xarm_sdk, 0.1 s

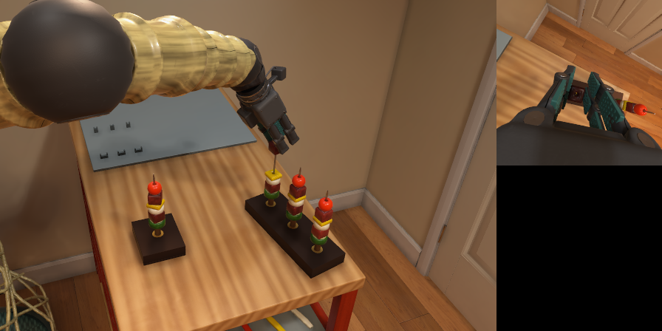R 788 -265 209, 51 7 -86, 15 -99 0, 26. Base. Camera 305 -1060 803, 37 72 -59, 91 -42 5
arm.set_servo_cartesian([787.5, -264.7, 208.8, 179.8, -31.2, 8.5])
arm.set_gripper_position(194)
base.move(0.0, 0.0, 0.0)

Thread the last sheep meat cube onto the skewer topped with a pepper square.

arm.set_servo_cartesian([787.7, -265.2, 178.5, 179.8, -31.3, 8.5])
arm.set_gripper_position(170)
